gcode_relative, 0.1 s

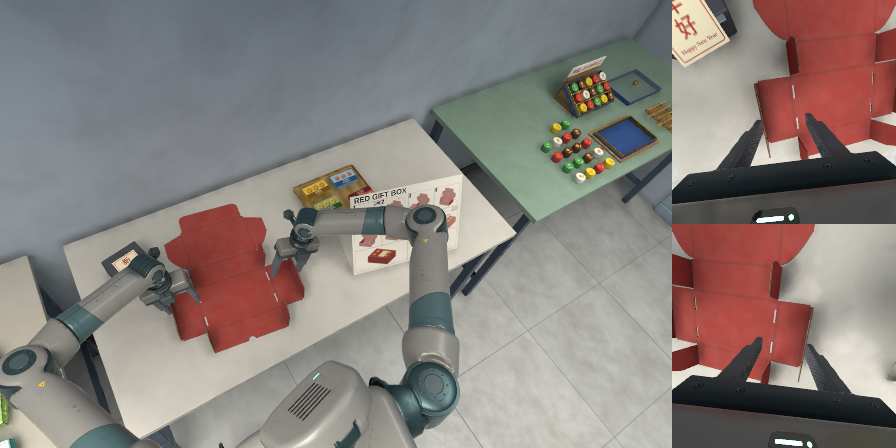R 627 -174 92, 1 21 -98, -1 -98 -21, 79. L 627 159 91, 1 -21 -98, 0 -98 21, 79. Base. Camera -24 122 1438, 47 -32 -83, -40 -91 12

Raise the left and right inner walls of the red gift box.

T1 G91 G1 X0.3 Y0.9 Z-10.9 A-2.4 B0.2 C0.1 S80.3
T2 G91 G1 X0.5 Y-1.3 Z-10.9 A2.0 B0.1 C0.0 S79.8
M100 (base) -1.1 0.0 0.0
